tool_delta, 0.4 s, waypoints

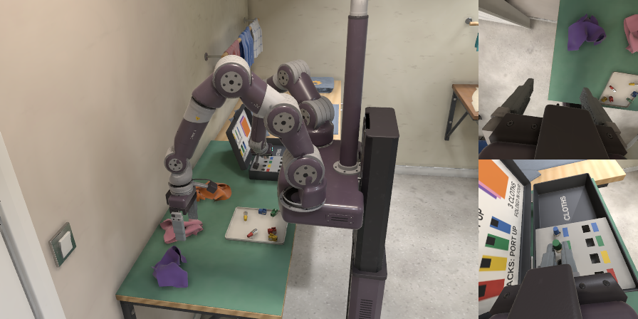R 71 942 1815, 17 66 73, 98 -2 -21, 15. L -197 749 1014, 0 100 0, 24 0 97, 94. Base. Camera 1040, -3 47 88, 100 6 0

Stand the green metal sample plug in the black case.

R496499524500500501493 L500501500
